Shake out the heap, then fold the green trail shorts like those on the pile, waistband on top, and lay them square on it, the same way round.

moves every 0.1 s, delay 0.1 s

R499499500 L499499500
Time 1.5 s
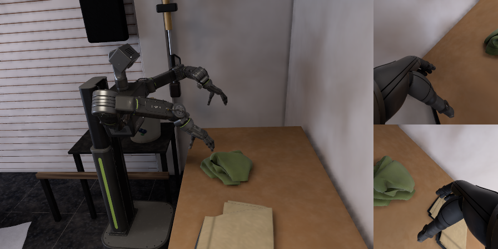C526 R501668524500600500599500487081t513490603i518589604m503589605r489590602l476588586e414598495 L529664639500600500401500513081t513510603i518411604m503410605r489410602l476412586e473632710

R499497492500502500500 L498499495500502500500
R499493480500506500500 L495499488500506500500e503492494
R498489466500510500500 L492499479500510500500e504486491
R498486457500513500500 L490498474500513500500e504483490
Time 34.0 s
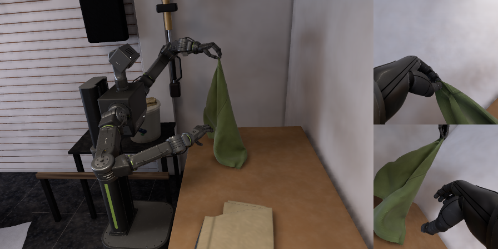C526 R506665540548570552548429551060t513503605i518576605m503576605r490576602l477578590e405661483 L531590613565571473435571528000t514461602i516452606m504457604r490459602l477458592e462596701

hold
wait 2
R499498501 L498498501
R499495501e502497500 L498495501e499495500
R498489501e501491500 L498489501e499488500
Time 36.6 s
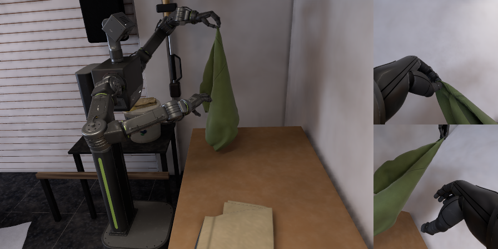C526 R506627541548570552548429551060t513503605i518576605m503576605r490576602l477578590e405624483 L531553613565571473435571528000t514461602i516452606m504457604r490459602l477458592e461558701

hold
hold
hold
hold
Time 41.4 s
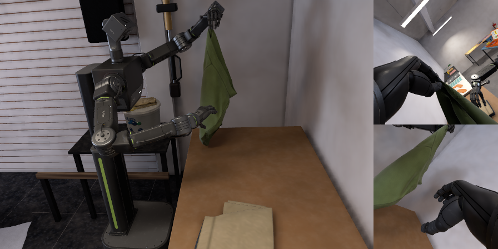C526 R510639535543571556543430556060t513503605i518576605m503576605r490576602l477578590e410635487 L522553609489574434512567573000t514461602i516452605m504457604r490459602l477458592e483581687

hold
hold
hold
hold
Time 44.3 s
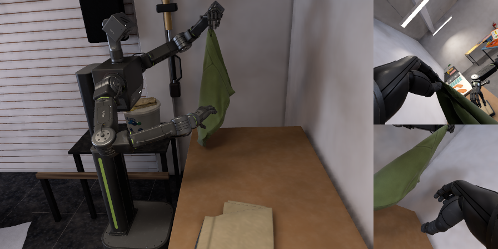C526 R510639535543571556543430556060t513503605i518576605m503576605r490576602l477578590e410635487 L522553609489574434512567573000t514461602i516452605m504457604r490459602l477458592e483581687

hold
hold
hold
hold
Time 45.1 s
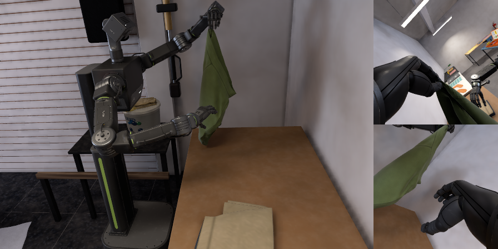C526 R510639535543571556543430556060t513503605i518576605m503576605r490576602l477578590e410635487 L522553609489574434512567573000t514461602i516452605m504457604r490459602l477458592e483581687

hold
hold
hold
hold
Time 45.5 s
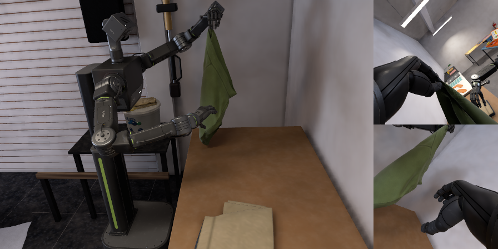C526 R510639535543571556543430556060t513503605i518576605m503576605r490576602l477578590e410635487 L522553609489574434512567573000t514461602i516452605m504457604r490459602l477458592e483581687

hold
hold
hold
hold
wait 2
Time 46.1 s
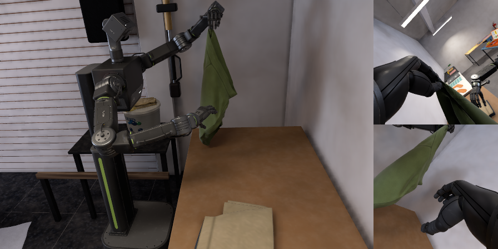C526 R510639535543571556543430556060t513503605i518576605m503576605r490576602l477578590e410635487 L522553609489574434512567573000t514461602i516452605m504457604r490459602l477458592e483581687

hold
hold
hold
hold
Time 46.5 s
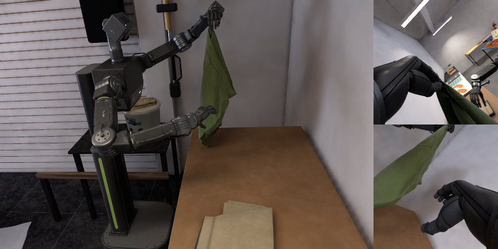C526 R510639535543571556543430556060t513503605i518576605m503576605r490576602l477578590e410635487 L522553609489574434512567573000t514461602i516452605m504457604r490459602l477458592e483581687

hold
hold
hold
hold
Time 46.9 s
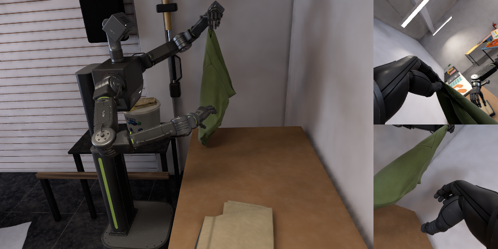C526 R510639535543571556543430556060t513503605i518576605m503576605r490576602l477578590e410635487 L522553609489574434512567573000t514461602i516452605m504457604r490459602l477458592e483581687

hold
hold
hold
hold
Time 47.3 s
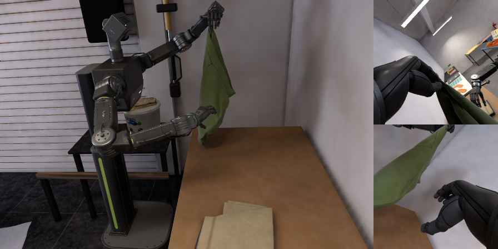C526 R510639535543571556543430556060t513503605i518576605m503576605r490576602l477578590e410635487 L522553609489574434512567573000t514461602i516452605m504457604r490459602l477458592e483581687

hold
hold
hold
hold
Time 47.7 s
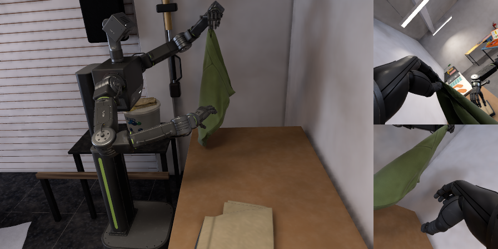C526 R510639535543571556543430556060t513503605i518576605m503576605r490576602l477578590e410635487 L522553609489574434512567573000t514461602i516452605m504457604r490459602l477458592e483581687

hold
hold
hold
hold
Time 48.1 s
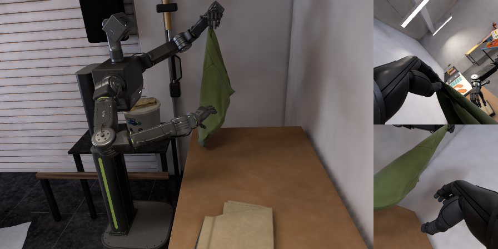C526 R510639535543571556543430556060t513503605i518576605m503576605r490576602l477578590e410635487 L522553609489574434512567573000t514461602i516452605m504457604r490459602l477458592e483581687

hold
hold
hold
hold
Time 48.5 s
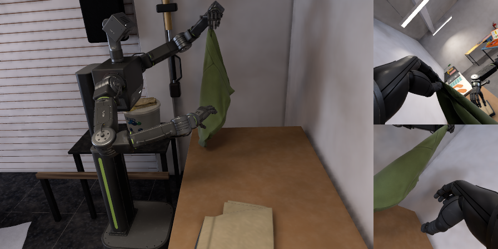C526 R510639535543571556543430556060t513503605i518576605m503576605r490576602l477578590e410635487 L522553609489574434512567573000t514461602i516452605m504457604r490459602l477458592e483581687

hold
hold
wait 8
R499499501499499501500 L496499500500502498500
R499498500499498502500t500499500i500501500m500501500r500501500 L493499499500503495500
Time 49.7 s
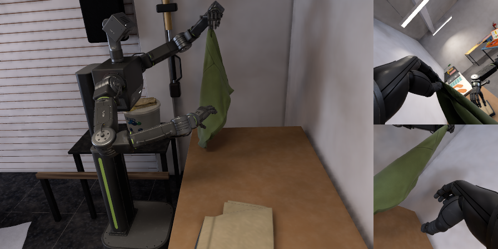C526 R510639535543571556543430556060t513503605i518576605m503576605r490576602l477578590e410635487 L522553609489574434512567573000t514461602i516452605m504457604r490459602l477458592e483581687

R500497500499497503500 L490499497500505493500
R500497500499497503500l500501500 L489500496500505492500
R500497500498496503500 L488500495499506492500
R500497500498496504500t500499500i500501500m500501500r500501500 L488500495499506492500
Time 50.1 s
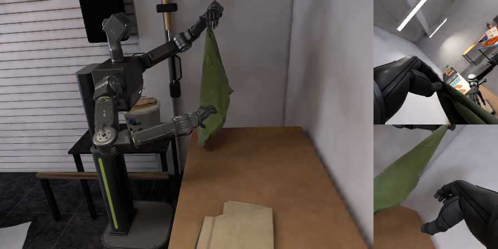C526 R510639534539573556543431558062t512502605i518577605m503576605r490577602l477578590e412634487 L520553608491575435520565573000t514461602i516452605m504457604r490459602l477458592e483581686

R500496500498496504500 L487499495499507491500
R500497500498496505500t500499500i500501500m500501500 L487499495500507491500
R500497499498496505500 L487500494500507490500
R500496499498495505500t500499500i500501500m500501500r500501500l500501500 L486500494500507490500
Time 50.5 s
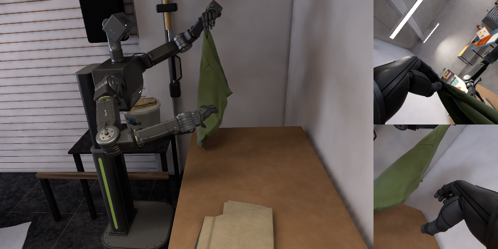C526 R511638534533576556544435562063t512501605i518577605m503577605r490578602l477579590e416633487 L517554606494576435532563571000t514461602i516452605m504457604r490459602l477458592e483581685

R500496500498495505500 L486500494500507489500
R500496500498495505500t500498500i500501500m500501500r500501500 L485500494499508489500e500496496
R501497500498495505500t500499500m500501500r500501500l500501499 L485500494499508489500e500496495
R501496500498495505500t500499500i500501500m500502500r500501500l500502499 L484500494499508489500
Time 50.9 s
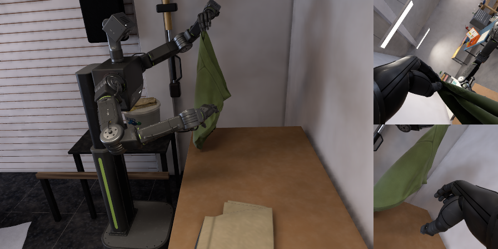C526 R511638534525579556544439566065t512500605i518578605m503578605r490579602l477579590e420632488 L513554603498577436546558568000t514461602i516452605m504457604r490459602l477458592e484580683

R501497500498495505500i500501500r500501500 L484500494500508489500
R501496500498496505500t500499500i500501500r500501500 L485500493500508489500
R500496500498495505500i500501500r500501500 L485500493500508488500
R500496500498495505500t500499500i500501500m500501500r500502500l500503499 L485500493500508488500
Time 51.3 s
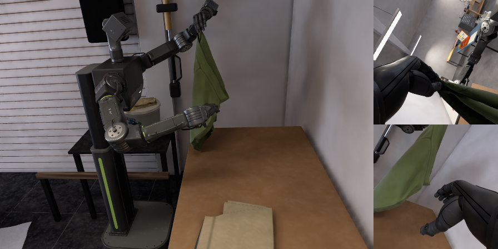C526 R511637533516582555543444570068t512499605i518579605m503580605r490580602l477579590e424631489 L508555600502577436559551563000t514461602i516452605m504457604r490459602l477458592e484579682

R500496500498495505500i500501500r500501500e515492503 L485500494499508489500e499495495
R501497500498495505500t500499500i500501500m500501500r500501500l500503499e514490502 L485500494499508489500e498493497
R501496500498495505500i500501500 L485500494499507489500e497492498
R501496500498495505500t501499500i500501500m500501500r500501500e514491502 L485500495500507489500e497492497
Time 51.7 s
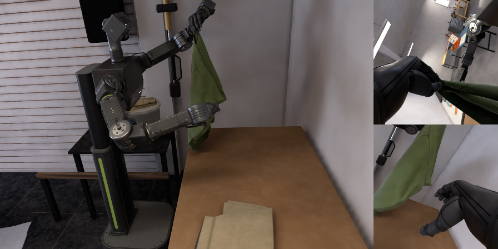C526 R512636533508584554542448574070t512498604i518581605m503581605r490581602l477581589e429629490 L504555597507576436571542557000t514461602i516452606m504457604r490459602l477458592e484577680

R500496501498496505500e514491502 L486500495500507490500e497492497
R500497500498496505500t500499500i500501500m500501500r500501500l500501499e512490502 L486500495500507490500e497492496
R500497500498496505500t500499500m500501500r500501500 L487500495500507490500e497493497
R501497500498496504500i500501500m500501500r500501500e512488502 L488500495500506491500e498493496
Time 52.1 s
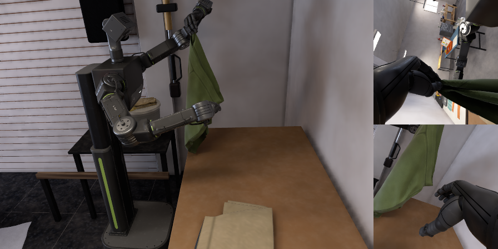C526 R512635532500585552541452578072t513497604i518582605m503582605r490582602l477582589e433626491 L500555594511575435580532551000t514461602i516452606m504457604r490459602l477458592e483575679

R501497501498496504500e510484501 L489500496499506492500e498493497
R500497501499496504500t500499500m500501500r500501500l499503499e509480499 L489500496499506492500e498493497
R500497501499497503500e508479499 L489500497499506492500e498494497
R500497500499498503500e507480499 L490500497500505493500e498495496
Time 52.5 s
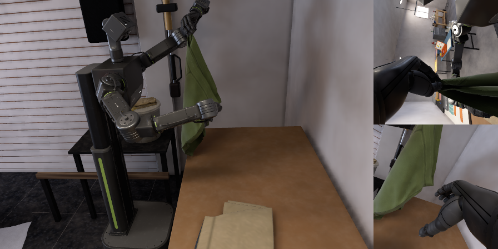C526 R512635532493586550539456581074t513496604i518583605m503583605r490583602l477581589e436621491 L497556592514574434586523545000t514461602i516452606m504457604r490459602l477458592e482572679

L493499499500503495500
R499498500499499501500
hold
L498499502
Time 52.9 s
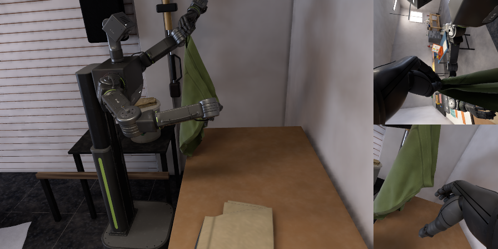C526 R513634532489586550539458582075t513495604i518583605m503583605r489583602l477583588e437615491 L495556590516573434590517541000t514461602i516452606m504457604r490459602l477458592e481571678

hold
hold
hold
R498499502
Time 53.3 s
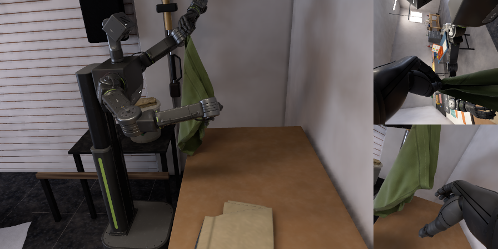C526 R513634532489586549539458582075t513495604i518583605m503583605r489583602l477583588e437615491 L495556590516573434590517541000t514461602i516452606m504457604r490459602l477458592e481571678

hold
L498499503
R498499502
hold
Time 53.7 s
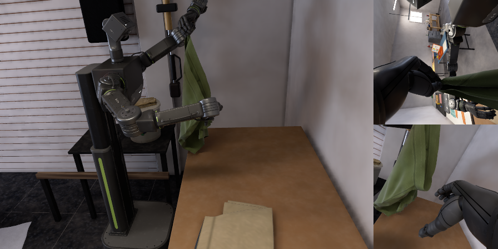C526 R512634532489586549539458582075t513495604i518583605m503583605r489583602l477583588e437615491 L494556590516573434590517541000t514461602i516452606m504457604r490459602l477458592e481571678

hold
hold
hold
hold
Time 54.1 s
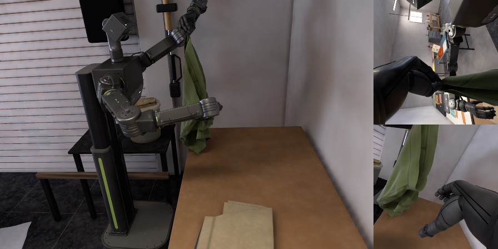C526 R512634532489586549539458582075t513495604i518583605m503583605r489583602l477583588e437615491 L494556590516573434590517541000t514461602i516452606m504457604r490459602l477458592e481571678

hold
hold
hold
hold
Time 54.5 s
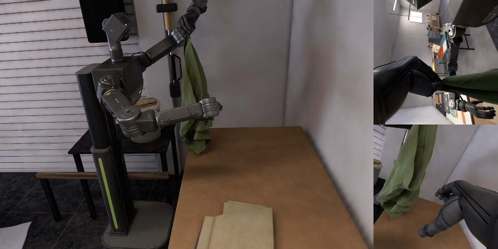C526 R512634532489586549539458582075t513495604i518583605m503583605r489583602l477583588e437615491 L494556590516573434590517541000t514461602i516452606m504457604r490459602l477458592e481571678

hold
hold
hold
hold
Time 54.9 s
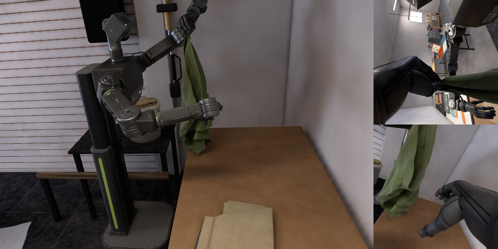C526 R512634532489586549539458582075t513495604i518583605m503583605r489583602l477583588e437615491 L494556590516573434590517541000t514461602i516452606m504457604r490459602l477458592e481571678

hold
hold
hold
hold
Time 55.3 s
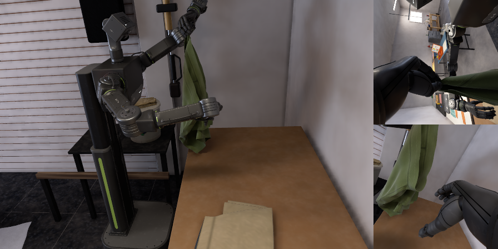C526 R512634532489586549539458582075t513495604i518583605m503583605r489583602l477583588e437615491 L494556590516573434590517541000t514461602i516452606m504457604r490459602l477458592e481571678

hold
hold
hold
hold
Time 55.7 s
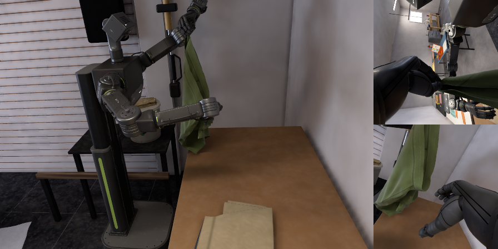C526 R512634532489586549539458582075t513495604i518583605m503583605r489583602l477583588e437615491 L494556590516573434590517541000t514461602i516452606m504457604r490459602l477458592e481571678

hold
hold
hold
hold
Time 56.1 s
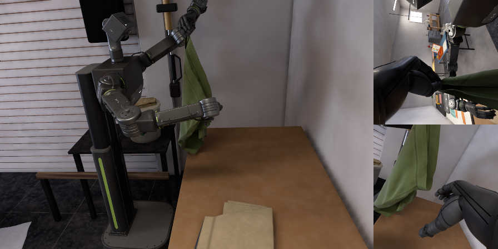C526 R512634532489586549539458582075t513495604i518583605m503583605r489583602l477583588e437615491 L494556590516573434590517541000t514461602i516452606m504457604r490459602l477458592e481571678

hold
hold
hold
hold
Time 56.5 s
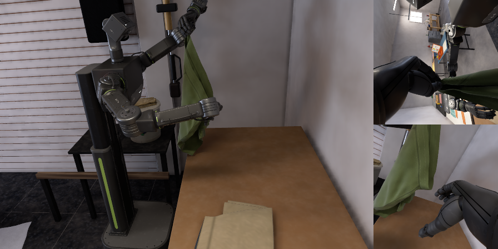C526 R512634532489586549539458582075t513495604i518583605m503583605r489583602l477583588e437615491 L494556590516573434590517541000t514461602i516452606m504457604r490459602l477458592e481571678

hold
hold
hold
hold
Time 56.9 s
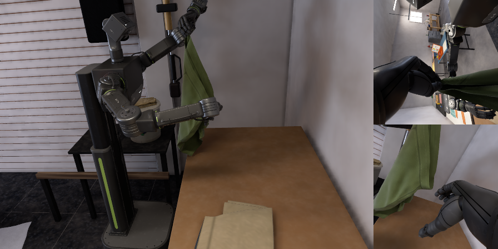C526 R512634532489586549539458582075t513495604i518583605m503583605r489583602l477583588e437615491 L494556590516573434590517541000t514461602i516452606m504457604r490459602l477458592e481571678

hold
hold
hold
hold
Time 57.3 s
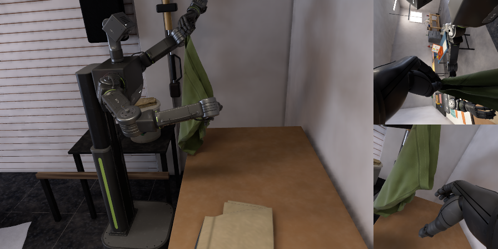C526 R512634532489586549539458582075t513495604i518583605m503583605r489583602l477583588e437615491 L494556590516573434590517541000t514461602i516452606m504457604r490459602l477458592e481571678

hold
hold
hold
hold
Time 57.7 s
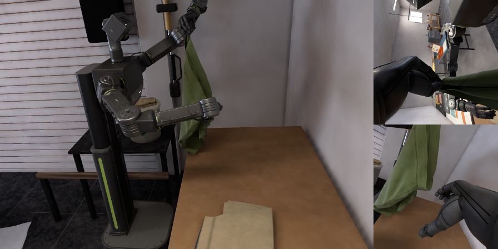C526 R512634532489586549539458582075t513495604i518583605m503583605r489583602l477583588e437615491 L494556590516573434590517541000t514461602i516452606m504457604r490459602l477458592e481571678

hold
hold
hold
hold
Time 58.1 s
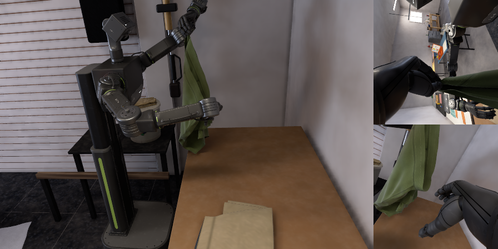C526 R512634532489586549539458582075t513495604i518583605m503583605r489583602l477583588e437615491 L494556590516573434590517541000t514461602i516452606m504457604r490459602l477458592e481571678

hold
hold
hold
hold
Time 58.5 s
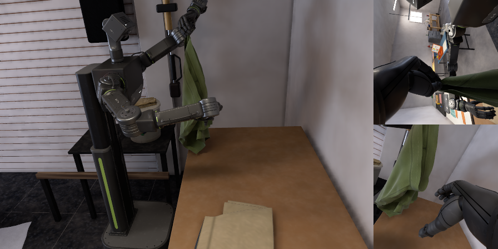C526 R512634532489586549539458582075t513495604i518583605m503583605r489583602l477583588e437615491 L494556590516573434590517541000t514461602i516452606m504457604r490459602l477458592e481571678

hold
hold
hold
hold
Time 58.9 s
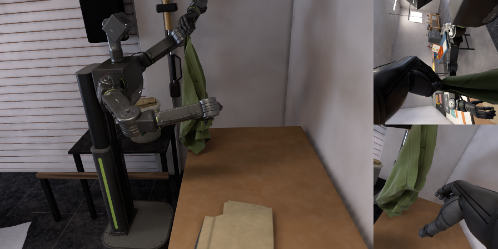C526 R512634532489586549539458582075t513495604i518583605m503583605r489583602l477583588e437615491 L494556590516573434590517541000t514461602i516452606m504457604r490459602l477458592e481571678

hold
hold
hold
hold
hold
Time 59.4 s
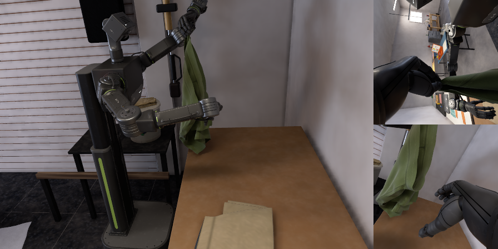C526 R512634532489586549539458582075t513495604i518583605m503583605r489583602l477583588e437615491 L494556590516573434590517541000t514461602i516452606m504457604r490459602l477458592e481571678

hold
hold
hold
hold
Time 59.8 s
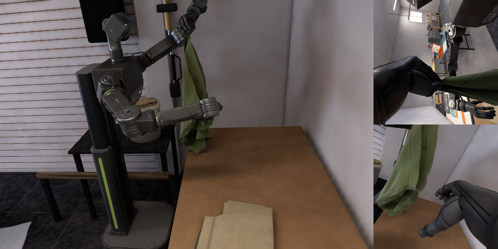C526 R512634532489586549539458582075t513495604i518583605m503583605r489583602l477583588e437615491 L494556590516573434590517541000t514461602i516452606m504457604r490459602l477458592e481571678

hold
hold
hold
hold
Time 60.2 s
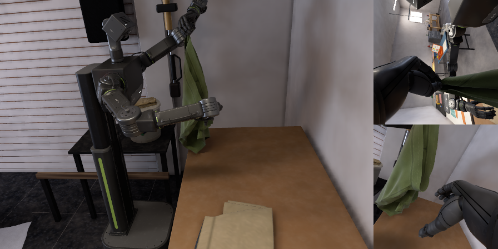C526 R512634532489586549539458582075t513495604i518583605m503583605r489583602l477583588e437615491 L494556590516573434590517541000t514461602i516452606m504457604r490459602l477458592e481571678

hold
hold
hold
hold
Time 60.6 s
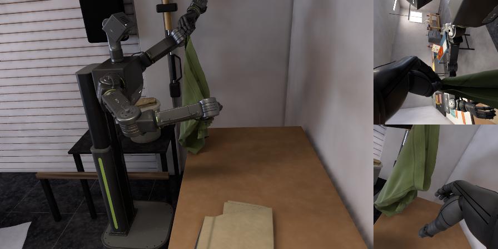C526 R512634532489586549539458582075t513495604i518583605m503583605r489583602l477583588e437615491 L494556590516573434590517541000t514461602i516452606m504457604r490459602l477458592e481571678

hold
hold
hold
hold
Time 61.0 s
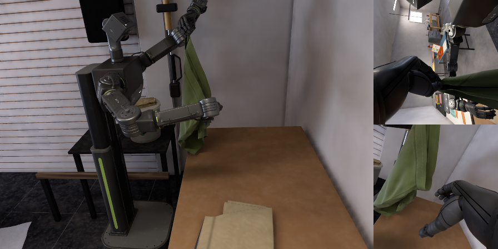C526 R512634532489586549539458582075t513495604i518583605m503583605r489583602l477583588e437615491 L494556590516573434590517541000t514461602i516452606m504457604r490459602l477458592e481571678

hold
hold
hold
hold
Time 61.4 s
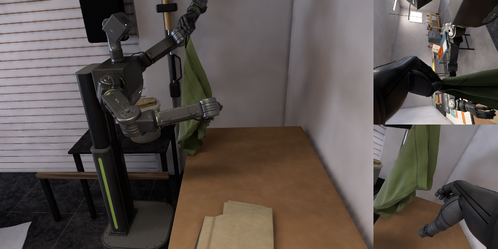C526 R512634532489586549539458582075t513495604i518583605m503583605r489583602l477583588e437615491 L494556590516573434590517541000t514461602i516452606m504457604r490459602l477458592e481571678

hold
hold
hold
hold
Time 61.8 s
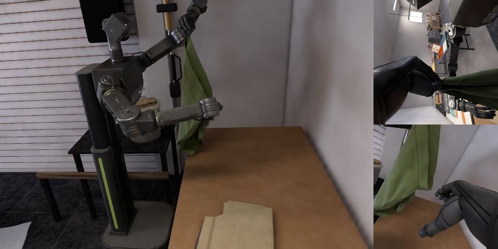C526 R512634532489586549539458582075t513495604i518583605m503583605r489583602l477583588e437615491 L494556590516573434590517541000t514461602i516452606m504457604r490459602l477458592e481571678

hold
hold
hold
hold
